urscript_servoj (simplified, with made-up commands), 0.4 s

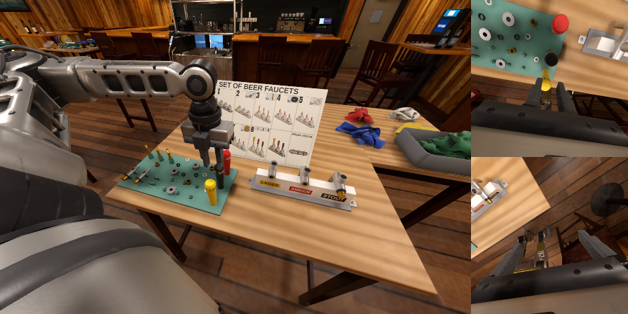R joints 118 61 -89 107 112 -111 50, 377 -281 311, 0 0 -100, 0 -100 0, 110. L joints 115 73 -109 130 100 -88 73, 326 269 163, -1 -4 -100, 30 -95 3, 29. Torso joints 461. Base. Head 34 42. Camera 109 47 460, 61 42 -67, 57 -82 0
right: servoj([2.0655, 1.0711, -1.5458, 1.8681, 1.9519, -1.9305, 0.8713])
right: rq_move(0)
left: servoj([2.0082, 1.2807, -1.9067, 2.2634, 1.7466, -1.5311, 1.2693])
left: rq_move(189)
set_torso([0.461])
set_base([0.000, 0.000, 0.0000])
set_head([0.6017, 0.7346])

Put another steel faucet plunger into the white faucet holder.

right: servoj([2.0661, 1.0709, -1.5458, 1.8692, 1.9515, -1.9310, 0.8723])
left: servoj([1.9984, 1.6508, -1.8834, 2.2938, 1.6586, -1.6793, 0.9648])
set_head([0.5997, 0.7334])
